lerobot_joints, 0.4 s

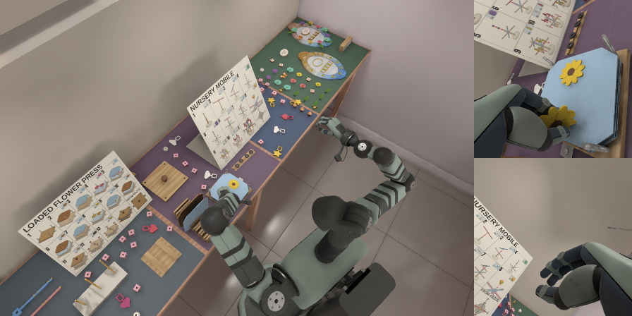R joints 149 102 89 139 70 15 -56, 421 -372 386, 71 0 -71, 71 0 71, 8, tips 12 29 104, 20 50 105, 5 49 105, -8 34 56. L joints 125 6 34 109 22 17 -16, 515 37 63, 0 0 -100, -93 36 0, 1, tips 13 -30 104, 20 -44 106, 5 -42 105, -8 -35 49. Torso joints 673. Base. Camera 29 432 1407, 40 -36 -84, -62 -78 4
{"right_j1.pos": 148.7, "right_j2.pos": 101.8, "right_j3.pos": 89.2, "right_j4.pos": 138.8, "right_j5.pos": 70.2, "right_j6.pos": 14.7, "right_j7.pos": -55.6, "right_grip.pos": 10, "right_thumb_x.pos": 12.3, "right_thumb_y.pos": 28.9, "right_thumb_z.pos": 104.4, "right_index_x.pos": 20.2, "right_index_y.pos": 49.6, "right_index_z.pos": 105.1, "right_middle_x.pos": 4.8, "right_middle_y.pos": 49.4, "right_middle_z.pos": 104.9, "right_ring_x.pos": -8.3, "right_ring_y.pos": 34.0, "right_ring_z.pos": 55.5, "left_j1.pos": 124.6, "left_j2.pos": 6.3, "left_j3.pos": 34.4, "left_j4.pos": 108.7, "left_j5.pos": 22.5, "left_j6.pos": 16.6, "left_j7.pos": -16.4, "left_grip.pos": 1, "left_thumb_x.pos": 13.0, "left_thumb_y.pos": -30.0, "left_thumb_z.pos": 104.2, "left_index_x.pos": 19.8, "left_index_y.pos": -44.0, "left_index_z.pos": 105.8, "left_middle_x.pos": 5.2, "left_middle_y.pos": -42.3, "left_middle_z.pos": 105.2, "left_ring_x.pos": -8.1, "left_ring_y.pos": -34.8, "left_ring_z.pos": 49.3, "t1.pos": 672.9, "forward.pos": 0.0, "left.pos": 0.0, "turn_left.pos": 0.0}

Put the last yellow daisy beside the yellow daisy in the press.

{"right_j1.pos": 148.7, "right_j2.pos": 101.9, "right_j3.pos": 89.2, "right_j4.pos": 138.8, "right_j5.pos": 70.2, "right_j6.pos": 14.7, "right_j7.pos": -55.6, "right_grip.pos": 10, "right_thumb_x.pos": 12.5, "right_thumb_y.pos": 28.9, "right_thumb_z.pos": 104.5, "right_index_x.pos": 20.2, "right_index_y.pos": 49.1, "right_index_z.pos": 105.2, "right_middle_x.pos": 4.6, "right_middle_y.pos": 49.0, "right_middle_z.pos": 104.9, "right_ring_x.pos": -8.3, "right_ring_y.pos": 34.0, "right_ring_z.pos": 55.6, "left_j1.pos": 124.2, "left_j2.pos": 6.0, "left_j3.pos": 34.3, "left_j4.pos": 108.2, "left_j5.pos": 22.4, "left_j6.pos": 16.6, "left_j7.pos": -16.5, "left_grip.pos": 0, "left_thumb_x.pos": 12.5, "left_thumb_y.pos": -33.1, "left_thumb_z.pos": 103.1, "left_index_x.pos": 19.8, "left_index_y.pos": -42.8, "left_index_z.pos": 104.8, "left_middle_x.pos": 5.4, "left_middle_y.pos": -40.6, "left_middle_z.pos": 104.6, "left_ring_x.pos": -8.1, "left_ring_y.pos": -34.9, "left_ring_z.pos": 49.2, "t1.pos": 672.9, "forward.pos": 0.0, "left.pos": -0.1, "turn_left.pos": 0.0}
